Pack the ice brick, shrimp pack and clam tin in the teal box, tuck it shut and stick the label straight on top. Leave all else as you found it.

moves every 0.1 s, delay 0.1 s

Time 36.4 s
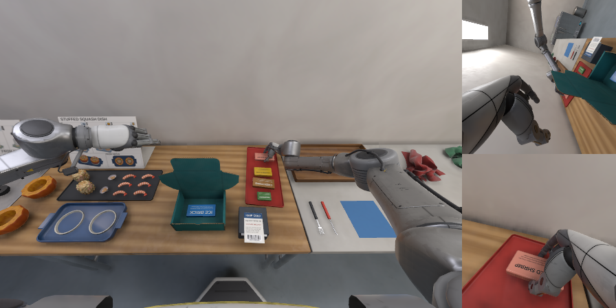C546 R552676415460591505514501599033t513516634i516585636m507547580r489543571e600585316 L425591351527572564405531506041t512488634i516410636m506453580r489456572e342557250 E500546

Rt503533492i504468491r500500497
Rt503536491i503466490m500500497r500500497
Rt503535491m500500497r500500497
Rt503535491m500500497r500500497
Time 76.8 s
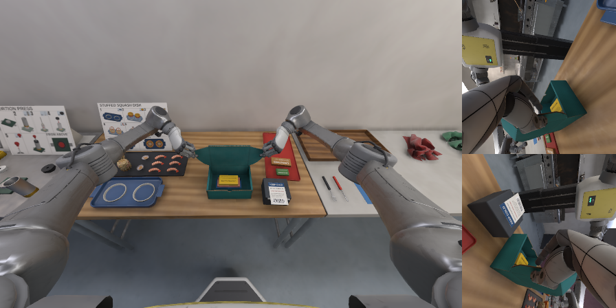C546 R536634382430570515479500402005t516535634i517565636m507547580r489543571e594584319 L455634382570570515479500598004t516463635i517433635m507453580r489457571e398584319 E500546

Ri501495500 Lt501495500i500505500
R500499497500501501500t501504500i501495500 Lt501495500i501505500
Rt500504500i500495500 L500499497500499500500t501495500i501505500
R500499495500503500500i500495499 L501499495500498500500t501496500i501505500
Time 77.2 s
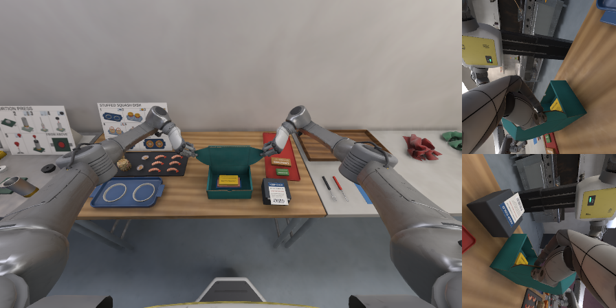C546 R537634381430569515479500402000t517539634i518559636m507547580r489543571e594584319 L455634382570570515479500598000t517458635i517439636m507453580r489457571e398584319 E500546

R499499492500507500500t500504500i500496499 L501500491500494500500t500499500i500502500
R498499487501510500500t501511496i502488495m500500498r500500499 L502500487500490500500t502486495i502512495m500500499r500500499
R497499483501514500500t502524490i504477490m500500496r500500497 L504500483500486500500t503474488i504523489m500500497r500500497
R495499481500517500500t504533483i507469482 L506499481500483499500t504466482i506531483m500500496r500500497
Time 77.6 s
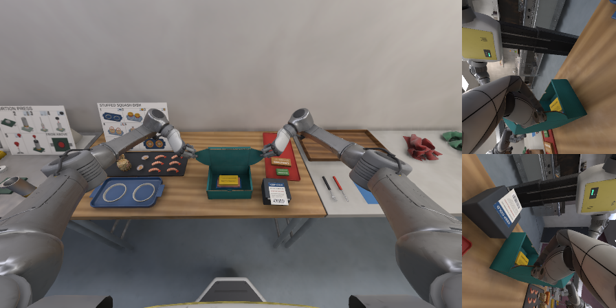C546 R536634379432570523468501405000t517541634i518555635m507547579r489543571e601586314 L455634379568570523469500595000t517456635i518442635m507453579r489457571e391585314 E500546

R493499481500518501500t504533484i506471484m500500497r500500497 L507499481500481499500t504467483r500500497
R490499481500519501500t504533484i506471484m500500497r500500497 L510499481500481499500t504467483m500500497r500500497
R488500482500519501500t504533484m500500497r500500497 L512499482500481499500t504467483m500500497r500500497
R486500483500519502500t504533483m500500497r500500497 L514499484500480499500t504467483m500500497r500500497
